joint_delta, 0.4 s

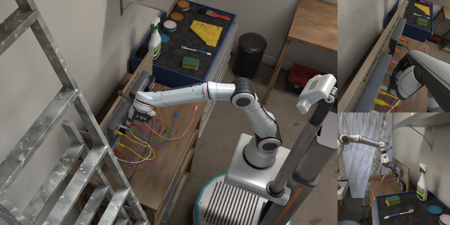R joints -22 25 82 -47 80 109, 710 173 192, 33 32 -89, -4 -94 -35, 0, tips 27 52 155, 26 78 157, 9 64 87, -14 62 78, -32 60 71. Torso joints 517. Base. Camera 176 1174 1737, 20 -58 -79, -92 -38 5

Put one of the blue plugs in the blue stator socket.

R504515475502520461500t501507497i501495497m500500501r500500500l501500501 B500500500
